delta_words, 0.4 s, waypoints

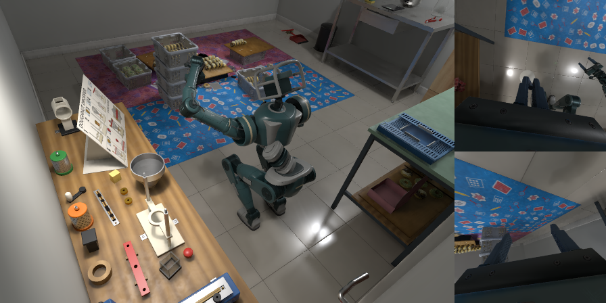R 226 1451 1879, -72 66 21, -28 0 -96, 80. L -129 939 1532, -10 98 18, 87 0 49, 9. Base. Camera 1790, 6 68 73, 100 -8 0

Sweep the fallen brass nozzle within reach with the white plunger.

L left 41 down 71 away 28 tipnear 6 ccw 3 close 9 B500500500
